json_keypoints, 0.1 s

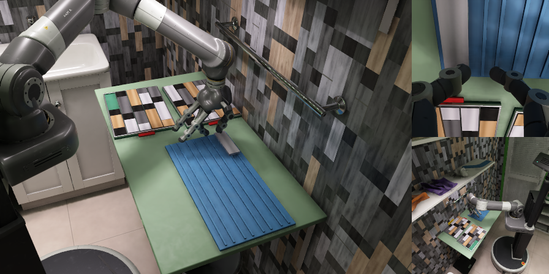R 596 -158 64, -1 1 -100, -92 39 1, 25, tips 0 -25 176, 30 122 159, 0 23 178, -30 124 157. Base. Camera -162 -827 818, 58 53 -62, 70 -72 3
{"arm": {"points": [596.3, -158.8, 183.7, 616.4, -166.6, 63.5, 574.8, -148.7, 63.9], "thumb": [0.0, -25.4, 175.8], "index": [30.3, 122.5, 159.0], "middle": [0.0, 23.2, 178.1], "ring": [-30.3, 124.3, 156.8]}, "base": [0.0, 0.0, 0.000]}

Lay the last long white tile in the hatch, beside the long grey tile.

{"arm": {"points": [609.9, -192.2, 184.6, 630.4, -200.8, 64.6, 588.8, -183.4, 64.7], "thumb": [0.0, -26.2, 176.2], "index": [30.3, 126.1, 155.4], "middle": [0.0, 23.0, 178.1], "ring": [-30.3, 124.0, 157.1]}}
